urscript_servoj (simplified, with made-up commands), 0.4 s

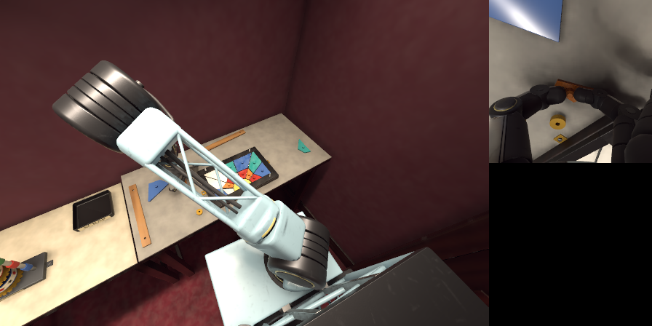R joints -46 47 -27 110 38 32 35, 624 268 862, 1 -1 -100, 76 -65 1, 10, tips 0 -18 158, 30 124 157, 0 15 161, -30 125 157. Torso joints 560. Base. Head -24 52. Camera 9 173 1705, 57 -25 -79, -40 -92 0
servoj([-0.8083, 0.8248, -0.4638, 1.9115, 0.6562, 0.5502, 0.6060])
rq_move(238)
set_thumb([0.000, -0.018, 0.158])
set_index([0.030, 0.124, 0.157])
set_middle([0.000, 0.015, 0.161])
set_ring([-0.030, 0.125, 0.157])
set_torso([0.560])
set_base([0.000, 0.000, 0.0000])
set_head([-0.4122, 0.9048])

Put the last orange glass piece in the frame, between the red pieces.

rq_move(255)
set_thumb([0.000, -0.006, 0.150])
set_index([0.030, 0.115, 0.164])
set_middle([0.000, -0.007, 0.146])
set_ring([-0.030, 0.116, 0.164])
set_base([0.000, 0.000, 0.0002])
